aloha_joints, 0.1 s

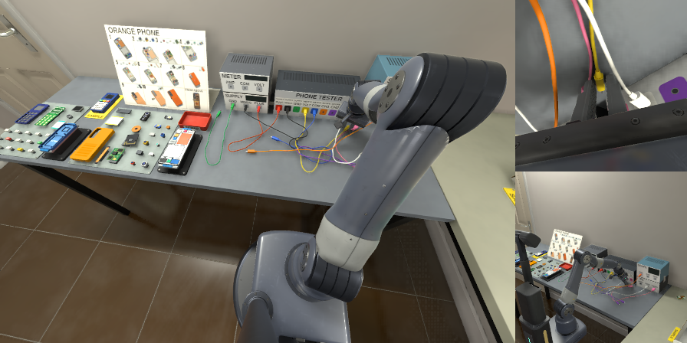R joints 12 36 79 -10 42 23, 613 -145 841, 37 -20 -91, 48 88 0, 17. Torso joints 343. Base. Camera 10 162 1355, 53 7 -84, 13 -99 0
[0.211, 0.620, 1.383, -0.177, 0.725, 0.397, 0.15, 0.343, 0.000, 0.000, 0.000]

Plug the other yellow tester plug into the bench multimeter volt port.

[0.212, 0.629, 1.379, -0.178, 0.720, 0.397, 0.15, 0.343, 0.000, 0.000, 0.000]
